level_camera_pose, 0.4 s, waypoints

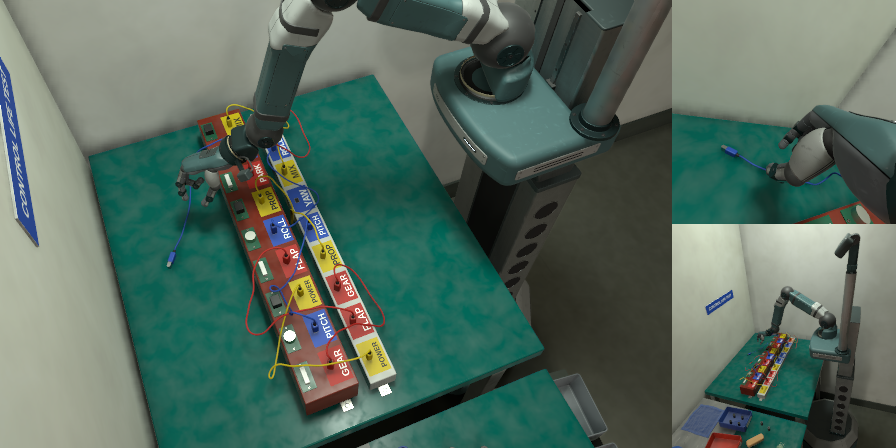R -304 1106 801, -25 92 -29, -96 -19 21, 16, tips 15 25 124, 15 68 125, 7 43 74. Base. Camera 1226, 0 83 55, 100 0 0
R424776450475592471404481521016t500500500i500500500m500500500 B500500500

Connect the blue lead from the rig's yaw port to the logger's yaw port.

R414796435474581447410500544016t500501500i500499500
